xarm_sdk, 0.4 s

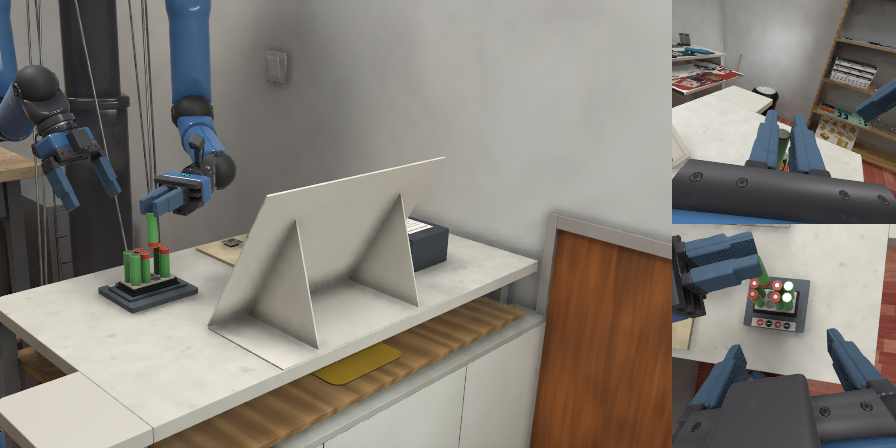R 511 -31 174, 39 37 -84, 68 -73 0, 94. L 580 67 168, 74 -67 -8, -67 -74 0, 17. Base. Camera 1901 -62 562, -90 32 -31, 33 94 4
right.set_servo_cartesian([511.1, -31.4, 173.8, -179.8, -32.8, 43.0])
right.set_gripper_position(850)
left.set_servo_cartesian([579.8, 67.3, 167.9, -178.5, -85.1, -43.4])
left.set_gripper_position(153)
base.move(0.0, 0.0, 0.0)

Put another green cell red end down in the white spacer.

right.set_servo_cartesian([511.0, -31.3, 173.8, -179.8, -32.8, 43.0])
left.set_servo_cartesian([579.8, 69.3, 145.8, -181.3, -84.7, -40.7])
left.set_gripper_position(0)
base.move(-0.1, -0.1, 0.0)
